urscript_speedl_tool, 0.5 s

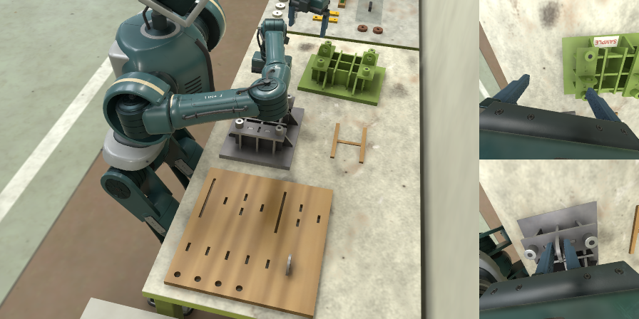R 96 917 1202, 0 100 0, 97 0 -24, 20. L 227 856 1466, 0 100 1, 81 1 -58, 110. Base. Camera 1875, 0 71 70, 100 0 0

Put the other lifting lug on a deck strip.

speedl(in_tool([-0.069, 0.021, -0.116, -0.01, 0.01, 0.00]), a=5) # right
rq_move(195) # right
speedl(in_tool([0.000, 0.000, 0.000, 0.00, 0.00, 0.00]), a=5) # left
rq_move(0) # left
set_base([0.000, 0.000, 0.000])
